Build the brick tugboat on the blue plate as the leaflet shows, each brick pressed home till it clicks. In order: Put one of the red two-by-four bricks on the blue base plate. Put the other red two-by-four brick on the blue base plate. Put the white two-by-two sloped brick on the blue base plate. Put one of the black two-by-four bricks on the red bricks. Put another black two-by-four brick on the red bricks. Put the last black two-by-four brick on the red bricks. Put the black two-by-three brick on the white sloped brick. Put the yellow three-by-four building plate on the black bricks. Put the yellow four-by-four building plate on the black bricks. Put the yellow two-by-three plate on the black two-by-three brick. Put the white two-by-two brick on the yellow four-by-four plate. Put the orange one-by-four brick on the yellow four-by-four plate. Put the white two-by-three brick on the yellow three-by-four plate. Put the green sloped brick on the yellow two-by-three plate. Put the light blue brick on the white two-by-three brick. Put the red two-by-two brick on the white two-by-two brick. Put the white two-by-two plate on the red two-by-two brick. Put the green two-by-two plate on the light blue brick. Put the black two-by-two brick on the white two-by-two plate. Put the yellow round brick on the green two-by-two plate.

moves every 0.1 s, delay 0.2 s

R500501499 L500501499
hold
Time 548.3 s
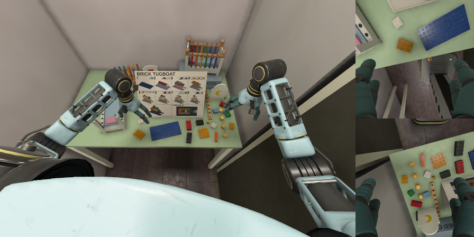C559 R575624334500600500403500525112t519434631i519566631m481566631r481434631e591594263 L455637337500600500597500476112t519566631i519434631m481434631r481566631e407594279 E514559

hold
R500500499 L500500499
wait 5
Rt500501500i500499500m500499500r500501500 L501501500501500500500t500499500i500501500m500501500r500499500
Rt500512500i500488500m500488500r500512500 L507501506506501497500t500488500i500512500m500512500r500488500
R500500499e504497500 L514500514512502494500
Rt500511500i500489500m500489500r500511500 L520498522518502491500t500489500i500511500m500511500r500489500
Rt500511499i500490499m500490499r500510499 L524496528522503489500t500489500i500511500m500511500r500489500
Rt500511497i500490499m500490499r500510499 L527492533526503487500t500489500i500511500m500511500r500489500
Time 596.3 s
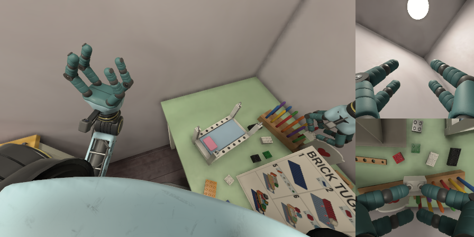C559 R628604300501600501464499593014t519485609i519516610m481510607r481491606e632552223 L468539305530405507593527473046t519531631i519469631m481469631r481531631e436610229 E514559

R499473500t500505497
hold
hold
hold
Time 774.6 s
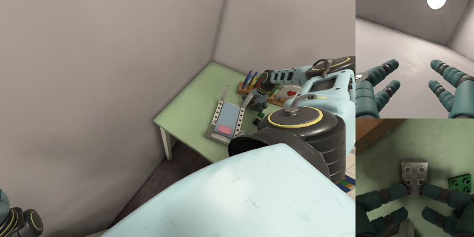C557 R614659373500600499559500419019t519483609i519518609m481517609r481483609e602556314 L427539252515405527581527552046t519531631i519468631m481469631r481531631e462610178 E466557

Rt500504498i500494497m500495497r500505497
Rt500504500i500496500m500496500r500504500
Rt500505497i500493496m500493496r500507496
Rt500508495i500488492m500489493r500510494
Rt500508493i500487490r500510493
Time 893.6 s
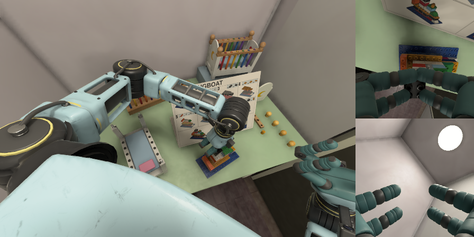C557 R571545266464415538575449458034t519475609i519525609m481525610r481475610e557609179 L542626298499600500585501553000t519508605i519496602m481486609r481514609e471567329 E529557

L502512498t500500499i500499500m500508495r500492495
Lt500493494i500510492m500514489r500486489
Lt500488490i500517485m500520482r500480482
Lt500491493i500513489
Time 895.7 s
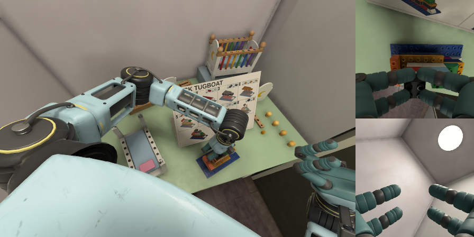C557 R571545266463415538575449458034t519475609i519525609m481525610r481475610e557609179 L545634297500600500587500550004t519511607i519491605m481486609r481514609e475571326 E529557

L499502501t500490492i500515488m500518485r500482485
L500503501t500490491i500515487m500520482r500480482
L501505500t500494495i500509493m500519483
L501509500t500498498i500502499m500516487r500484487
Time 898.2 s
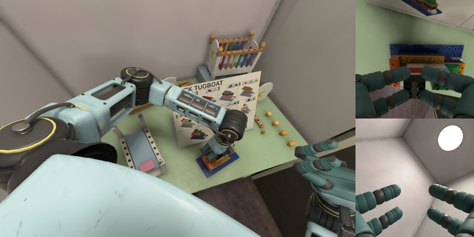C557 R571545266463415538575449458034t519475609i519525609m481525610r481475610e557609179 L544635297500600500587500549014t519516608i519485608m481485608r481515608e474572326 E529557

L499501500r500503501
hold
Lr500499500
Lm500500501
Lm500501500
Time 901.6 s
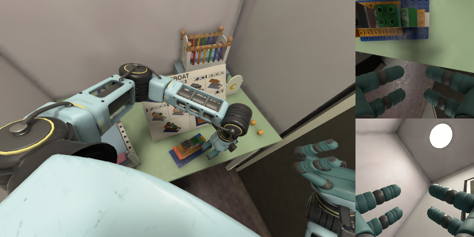C557 R571545266463415538575449458034t519475609i519525609m481525610r481475610e555609180 L544629297500600500587500549026t519521609i519479609m481479609r481521609e471569328 E529557

B511439485
B510444486
B508451488
B507458490
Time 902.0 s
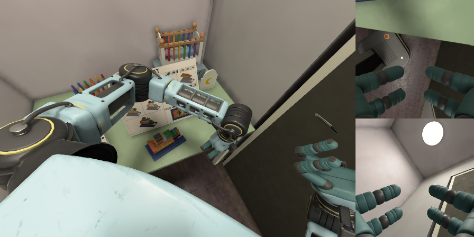C557 R571545266464415538575449458034t519475609i519525609m481525610r481475610e554609180 L544629297500600500587500550026t519521609i519479609m481479609r481521609e471569328 E529557

B506467492
B504477494
B502489497
hold
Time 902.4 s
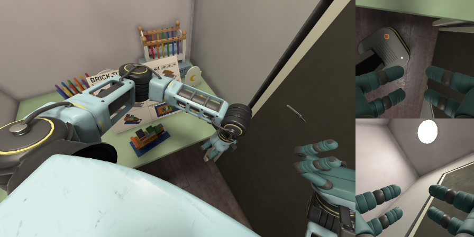C557 R571545266464415538575449458034t519475609i519525609m481525610r481475610e556610179 L544629297499600500587500550026t519521609i519479609m481479609r481521609e473569327 E529557

hold
hold
hold
L501500499
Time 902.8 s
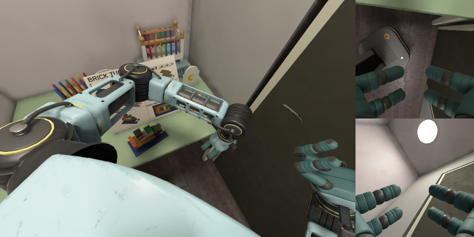C557 R571545266463415538575449458034t519475609i519525609m481525610r481475610e558609179 L544629297500600500587500550026t519521609i519479609m481479609r481521609e475569327 E529557

L499493502
L497488506
L495491518500499500500
L493501531500497500500
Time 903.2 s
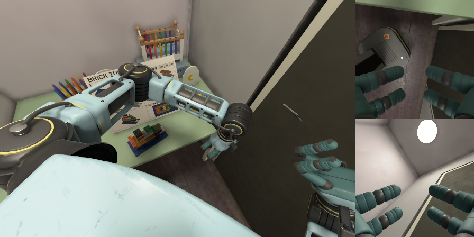C557 R571545266463415538575449458034t519475609i519525609m481525610r481475610e557609179 L544628298500600500587500549026t519521609i519479609m481479609r481521609e474569327 E529557

L490514549500496500500
L486523563500495500500
L484529572500494500500
L483531576501494500500
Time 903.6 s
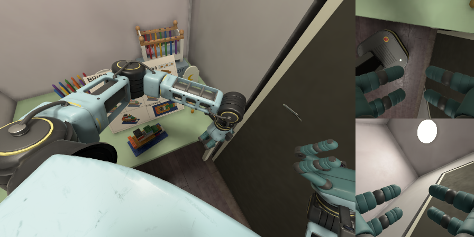C557 R571545266463415538575449458034t519475609i519525609m481525610r481475610e557609179 L542628309500600500585500552026t519521609i519479609m481479609r481521609e470567329 E529557

L483531577501494500500
L482531578501494500500
L483531576501494499500
L483530572501495499500
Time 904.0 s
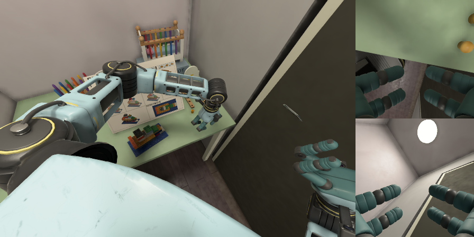C557 R571545266463415538575449458034t519475609i519525609m481525610r481475610e557609179 L537638333499600499582501558026t519521609i519479609m481479609r481521609e463568330 E529557

L486528561502496499500
L489527548502496500500
L493526531
L496525517
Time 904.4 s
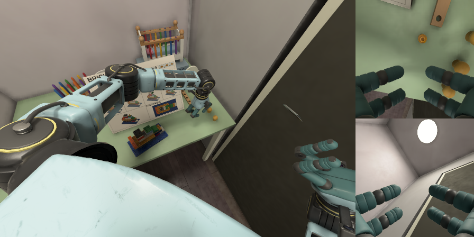C557 R571545266463415538575449458034t519475609i519525609m481525610r481475610e557609179 L532649357500600499578501563026t519521609i519479609m481479609r481521609e465571328 E529557

L498518507
hold
L500504500
hold
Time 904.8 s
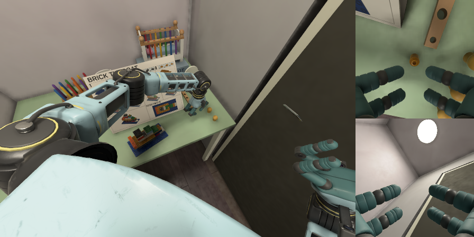C557 R571545266463415538575449458034t519475609i519525609m481525610r481475610e557609179 L531655362500600500577500564026t519521609i519479609m481479609r481521609e468573327 E529557

hold
hold
L500506499
L499512499
L499517499
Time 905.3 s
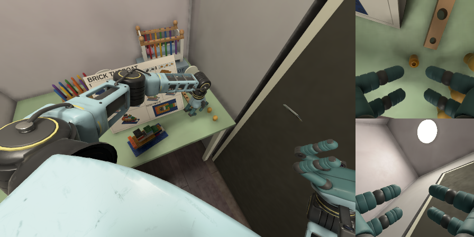C557 R571545266463415538575449458034t519475609i519525609m481525610r481475610e557609179 L531655362500600500577500564026t519521609i519479609m481479609r481521609e468574327 E529557

L499518498
L499515499
L500511499500500499500
hold
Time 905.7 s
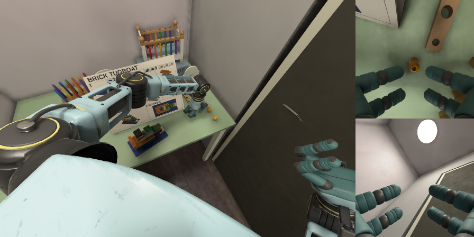C557 R571545266463415538575449458034t519475609i519525609m481525610r481475610e557609179 L531660362500600500577500564026t519521609i519479609m481479609r481521609e470576325 E529557

L500504499
hold
hold
hold
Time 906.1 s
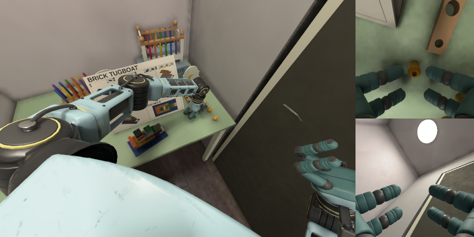C557 R571545266463415538575449458034t519475609i519525609m481525610r481475610e557609179 L531662362500600500577500564026t519521609i519479609m481479609r481521609e471577325 E529557

Lt500495500i500505500m500505500r500495500
hold
Lt500495500i500505500m500505500r500495500
hold
Lt500496497i500506496m500506496r500494496
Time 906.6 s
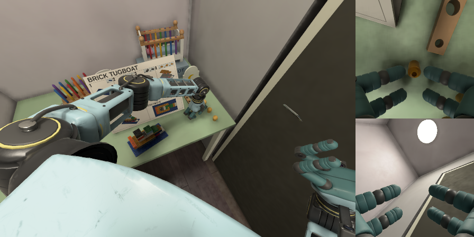C557 R571545266463415538575449458034t519475609i519525609m481525610r481475610e557609179 L531662362500600500577500564019t519517609i519482609m481482609r481518609e471577325 E529557

L499501500t500497500i500503500m500503500r500497500
Lt500496497i500506496m500506496r500494496
Lt500493495i500511492m500510493r500490493
L500499499t500492494i500513490m500511492r500489492
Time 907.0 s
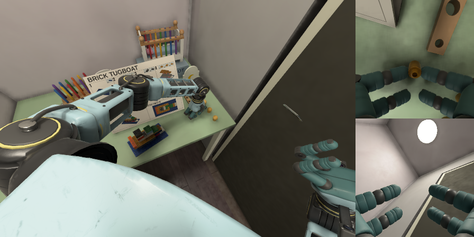C557 R571545266463415538575449458034t519475609i519525609m481525610r481475610e557609179 L531662362500600500577500564012t519514608i519486608m481488608r481513608e471577325 E529557

L500497499t500494496i500510493m500505496r500495496
L500493499t500494497i500509495m500502500r500498500
L499488500t500495498i500507496m500500501r500500501
L499484500t500496499i500506497m500499502r500501502
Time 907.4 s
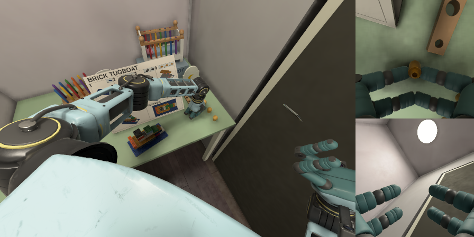C557 R571545266463415538575449458034t519475609i519525609m481525610r481475610e557609179 L531662362500600500577500564010t519513607i519487608m481494603r481506603e471577325 E529557

L500483499t500497499i500505498m500498502r500502502
L500486499t500498499i500504498m500497502r500503502
Li500503499m500497502r500503502
Lt500499500m500497502r500503502
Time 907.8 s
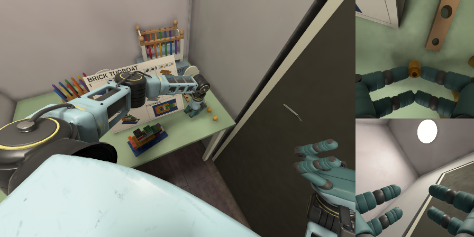C557 R571545266463415538575449458034t519475609i519525609m481525610r481475610e557609179 L531658362500600500577499564010t519513609i519486609m481493606r481507606e469575326 E529557

Li500502499
Lm500498501r500502501
hold
L499499499
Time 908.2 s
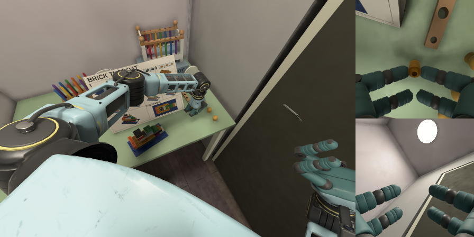C557 R571545266463415538575449458034t519475609i519525609m481525610r481475610e557609179 L531655362500600500577500564012t519513609i519486609m481490608r481511608e468574327 E529557

L497489498500499500500
L492478495500497500500t500498499i500503498
L481469487500492500500m500501500r500499500
L468467477499487500500i500504498
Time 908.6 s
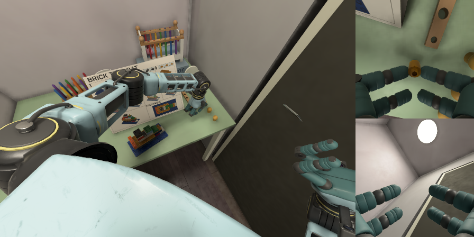C557 R571545266463415538575449458034t519475609i519525609m481525610r481475610e557609179 L530654361500600500577500564012t519514609i519486609m481489608r481512608e467574327 E529557

L453468466499482500500
L443469459499478500500i500503498
L437469454499475501500
L435470452499474501500m500499500r500501500
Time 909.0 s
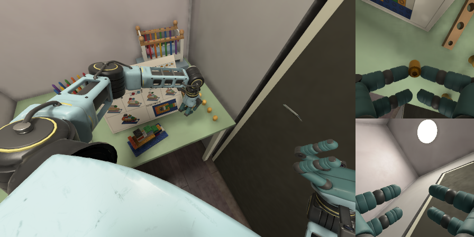C557 R571545266463415538575449458034t519475609i519525609m481525610r481475610e557609179 L520643354501600501567499575011t519513609i519486609m481489608r481511608e453569330 E529557

L435470452498473501500t500499499i500502499
L436471453498474501500
L441474456498476501500
L447478461498479501500t500498499i500503498m500501500r500499500
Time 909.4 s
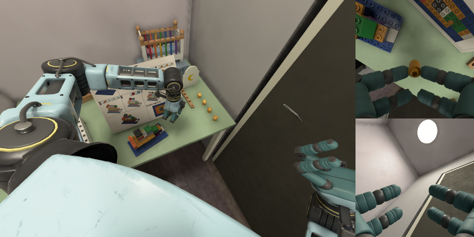C557 R571545266463415538575449458034t519475609i519525609m481525610r481475610e558609179 L499633340501600501542498591012t519514609i519486609m481489608r481511608e428563325 E529557

L458488468498483501500t500497498i500504497m500502499r500498499
L467499475499486501500i500505497
L478511483499491501500
L487518490i500504498
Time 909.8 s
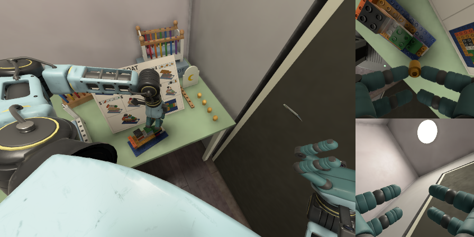C557 R571545266463415538575449458034t519475609i519525609m481525610r481475610e558610179 L483626328501600501521499598011t519513609i519486609m481490608r481511608e410556315 E529557

L494516495499498500500t500498499
L497510498
Li500503498m500499500r500501500
hold
